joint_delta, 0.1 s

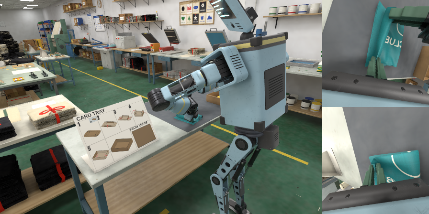R joints 63 7 -79 78 -117 57 59, 428 121 837, 4 52 -85, 11 -85 -52, 9. L joints 68 54 -109 130 -164 44 -66, 301 128 830, 35 -46 -82, 11 -85 52, 3. Torso joints 505. Base. Camera -525 1073 1474, 71 -58 -40, -64 -76 -5

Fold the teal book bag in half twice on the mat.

R499513502510504501496495 L500500500500500499500497 B500500500
